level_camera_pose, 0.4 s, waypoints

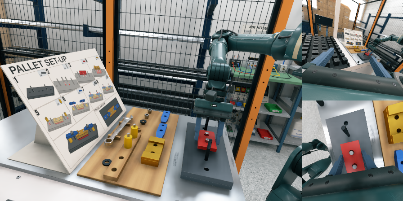R 203 318 519, -8 94 -32, -97 0 23, 54. L 370 89 -32, -72 7 70, 70 -3 72, 110. Base. Camera 376, 3 37 93, 100 -8 0
R551579380492594468403500523054 L592522242428507570570497572110 B500500500

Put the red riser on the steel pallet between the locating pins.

R551582380492594468403500523045
